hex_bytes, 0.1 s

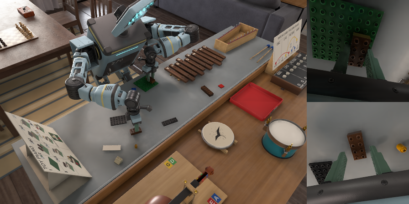R -100 983 787, 1 100 -1, 34 -1 -94, 47. L -19 1002 1231, 0 100 1, 72 -1 69, 30. Base. Camera 1039, 0 71 70, 100 0 0

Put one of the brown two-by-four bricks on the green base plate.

8008008008008008009237F17F3813800800800FF8800800800
